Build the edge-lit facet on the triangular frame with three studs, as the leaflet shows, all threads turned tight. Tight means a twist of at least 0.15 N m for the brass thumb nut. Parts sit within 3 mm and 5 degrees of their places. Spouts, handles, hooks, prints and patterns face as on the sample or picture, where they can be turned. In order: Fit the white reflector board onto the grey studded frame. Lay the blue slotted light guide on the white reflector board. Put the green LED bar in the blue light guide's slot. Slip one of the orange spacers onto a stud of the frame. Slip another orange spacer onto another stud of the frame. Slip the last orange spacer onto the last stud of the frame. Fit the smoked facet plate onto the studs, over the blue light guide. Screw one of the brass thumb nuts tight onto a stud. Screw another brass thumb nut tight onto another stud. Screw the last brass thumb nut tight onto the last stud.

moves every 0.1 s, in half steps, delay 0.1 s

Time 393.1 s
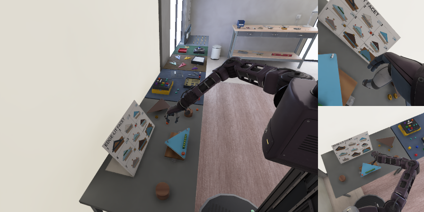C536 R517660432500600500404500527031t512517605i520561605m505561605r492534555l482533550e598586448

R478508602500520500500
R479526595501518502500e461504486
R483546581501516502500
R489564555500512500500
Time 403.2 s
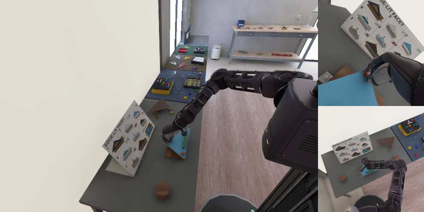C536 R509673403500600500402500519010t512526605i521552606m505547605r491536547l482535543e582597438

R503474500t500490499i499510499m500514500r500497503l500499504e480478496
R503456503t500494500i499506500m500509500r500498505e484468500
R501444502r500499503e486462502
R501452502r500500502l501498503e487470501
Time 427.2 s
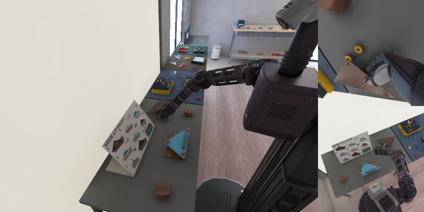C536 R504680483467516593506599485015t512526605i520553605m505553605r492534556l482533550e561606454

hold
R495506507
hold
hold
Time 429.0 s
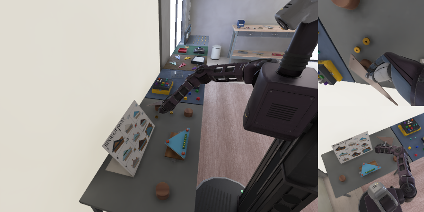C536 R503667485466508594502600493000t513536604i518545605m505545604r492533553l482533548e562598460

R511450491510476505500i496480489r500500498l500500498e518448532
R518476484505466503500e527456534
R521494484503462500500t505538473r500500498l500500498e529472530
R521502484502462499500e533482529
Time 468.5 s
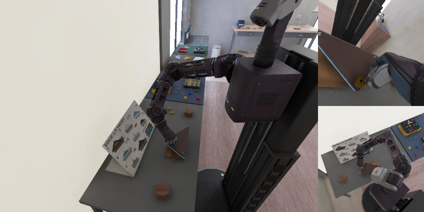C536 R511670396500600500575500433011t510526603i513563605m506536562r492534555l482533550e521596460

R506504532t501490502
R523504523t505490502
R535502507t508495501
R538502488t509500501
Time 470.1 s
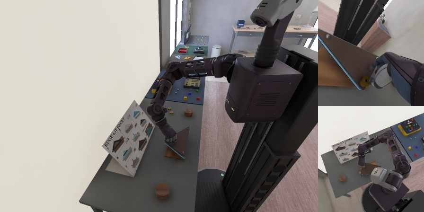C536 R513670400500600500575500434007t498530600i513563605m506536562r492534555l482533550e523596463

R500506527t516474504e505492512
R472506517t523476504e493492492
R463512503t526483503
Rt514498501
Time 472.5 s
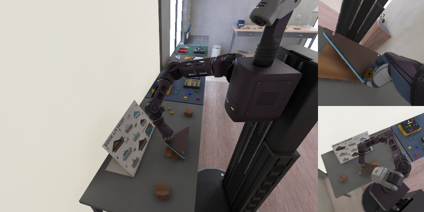C536 R509670403500600500575500433012t513522605i513556605m506536562r492534555l482533550e523595463

Rt500505498i501494498
R502502499t502517494i503483494m500500498r500500498l500500499
Rt503528488i505473487m500500497l500500498
Rt504531486i506471485r500500497
R502500499500504500500i505471485m500500497l501500498
R502500499500510500500i505471486m500500497r500500498l501500498
R500500497500520500500r500500498
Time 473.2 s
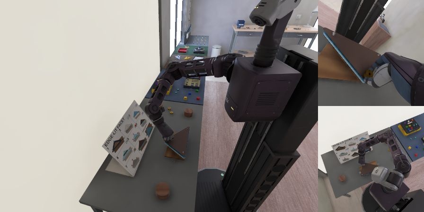C536 R509670403500600500574500433008t512525604i513554605m506536559r492534553l482533547e523596463

R500500497500530500500m500500497r500500498l500500498
R502500499500536500500
R502500499500540500500t507530486m500500498r500500498l500500498
R500500497498542501500e514484528
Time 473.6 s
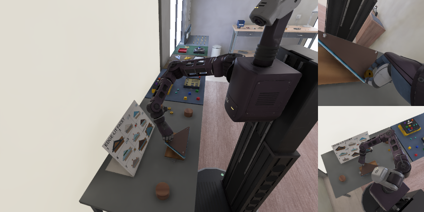C536 R509670403500600500561500421007t510525604i514554605m506536555r492534551l482533545e525596467

R500500497498540501500t509530486m500501498r500501498l500501499
R500498497500540500500
R500500497500540500500
R499500498501540502500
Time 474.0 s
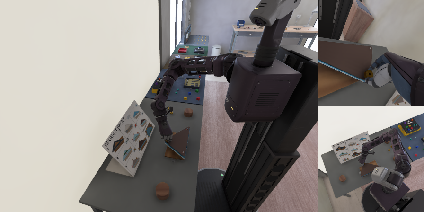C536 R509670403500600500536500407008t510525604i514553605m506537553r492534549l482534544e528594471

R500500500501540502500t510530486r500501499l500501499
R499500498500534500500
R499500498500524500500
R499500498500518500500
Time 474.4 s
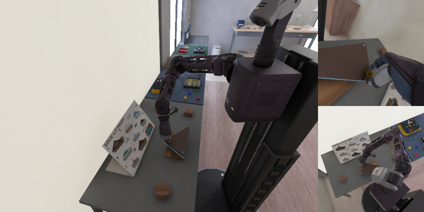C536 R509670403500600500510500401008t510525604i514554605m506537553r492535548l482535543e530591474

R502500499501514502500
R502500499501514502500t511530486r499501499
R500500500500514500500
R500500500500514500500
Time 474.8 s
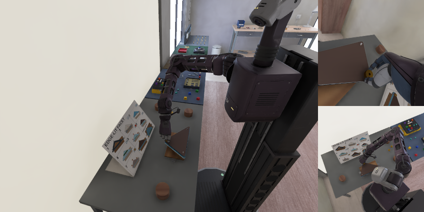C536 R509670403500600500499500400008t510525604i514554605m506537553r492536547l482535543e529589475

R502500499500514500500e507498508
R502500499500514500500
R500500500500514500500t512531485
R500500500500514500500
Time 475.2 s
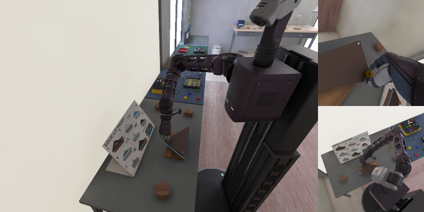C536 R509670403500600500490500400008t510525604i514554605m506537553r491536547l482535543e530590476

R502500499500514500500
R502500499500514500500
R502500499502514499500
R502500499501514502500
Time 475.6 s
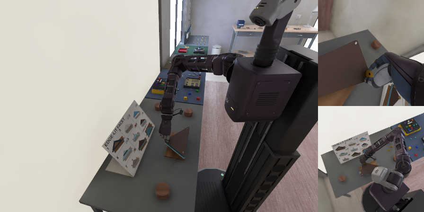C536 R509670403500600500481500402008t511525604i514554605m506537553r491536547l482535543e532591477

R502502499500496500500t513531485i504471486
hold
R500502497500494500500
hold
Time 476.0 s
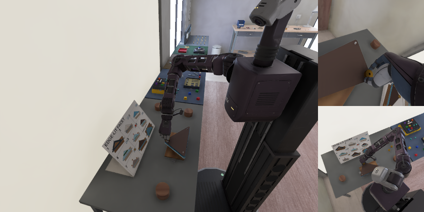C536 R509670403500600500481500402008t511525604i514554605m506537553r491536547l482535543e531590477

hold
R502500499t507517495i501485495
Rt500499500i500499500
R502498499t500498500i500502500
R502498499t501496500i501504500
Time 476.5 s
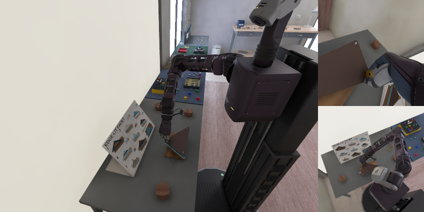C536 R509670403500600500482500402011t510523604i514555606m506537553r491536547l482535543e531590477

R502490499t501490500i500510500m500499502r500500501l500500501
R502482499t502490500i500510500m500500505r501497503l501498502
R502466499t501494500i499505500m500499507r500499504l500498504
R502458499t501499500m500499506r500498504l500499503
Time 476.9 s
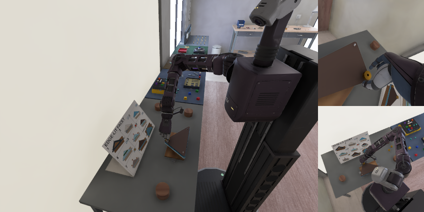C536 R510667403500600500481500402025t512514604i514565606m506537556r492534549l482534544e532589478

R500462497m500500504r500500505l500500502
R500474497t500501500m500500503l500501503
Rt500501500
Rr500500502l500500501
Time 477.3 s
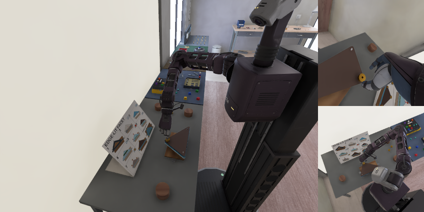C536 R509660403500600500481500402024t512514604i513564605m506536562r492534554l482534548e533585479

Rl500500501
Rl501499501
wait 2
B496499500
B484498500
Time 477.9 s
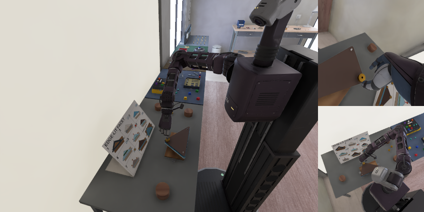C536 R509660403500600500481500402023t513514604i513564605m506536562r492534556l482533550e533585479

B468496500
R510496499 B455494499
B449493499
B451494500
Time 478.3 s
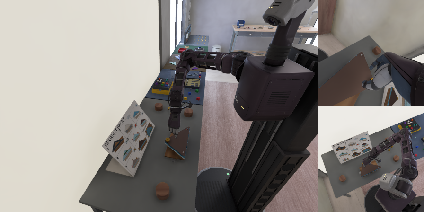C536 R525660405500600500481500402023t513514604i513564605m506536562r492534556l482533550e545585481

B460495500
B474497500
B490499500
hold
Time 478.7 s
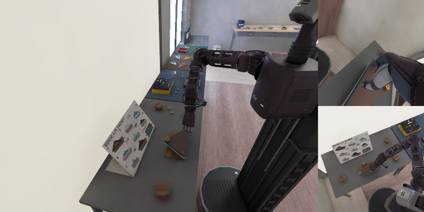C536 R541660406500600500481500402023t513514604i513564605m506536562r492534556l482533550e563585483

hold
hold
hold
hold
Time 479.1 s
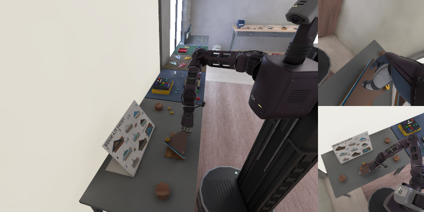C536 R539660406500600500481500402023t513514604i513564605m506536562r492534556l482533550e563585483

hold
hold
R498502513500502500500
R494502532500506500500
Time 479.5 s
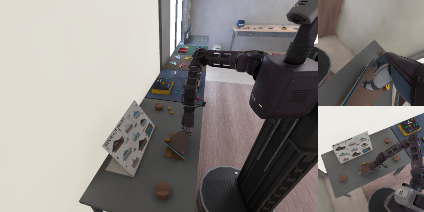C536 R540660406500600500481500402023t513514604i513564605m506536562r492534556l482533550e563585483

R486502560500512500500
R479502585500518500500
R475502599500520500500
R475500605500520500500
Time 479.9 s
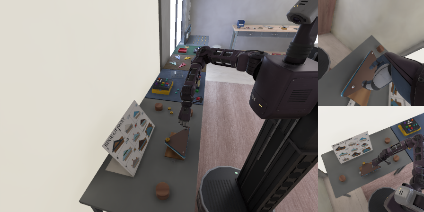C536 R536660420500600499472499404023t513514604i513564605m506536562r492534556l482533550e570583489

R475500605503520500500
R473502606503520500500
R472502604500520500500
R472502604500520500500e541496520
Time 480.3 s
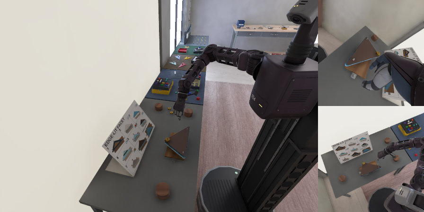C536 R531660442500600500459500409023t513514604i513564605m506536562r492534556l482533550e582583497

R473502606501520502500e532494515
R475502605503520500500
R475502605503520500500
R473506603500520500500
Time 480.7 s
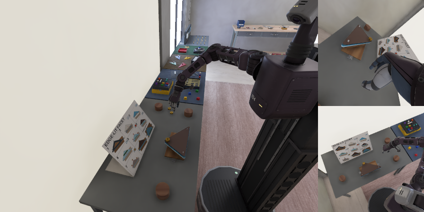C536 R525660464500600500446500416023t513514604i513564605m506536562r492534556l482533550e589583500

R475522596500518500500
R479542582503516500500
R485560556503512500500
R491568532
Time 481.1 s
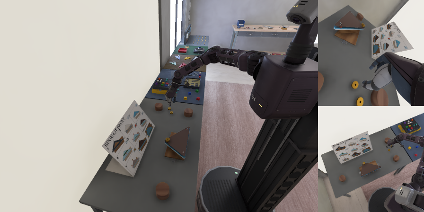C536 R520666482500600500436500423023t513514604i513564605m506536562r492534556l482533550e589587500

R496558511501504502500
R500540503
R502520499
hold
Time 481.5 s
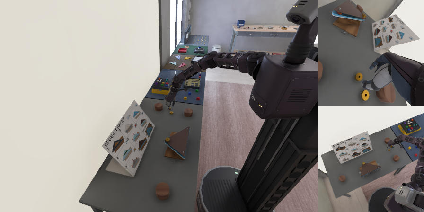C536 R520676485500600500434500424023t513514604i513564605m506536562r492534556l482533550e586594497

R502502499500500500500
R502500499
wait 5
R499500498
hold
hold
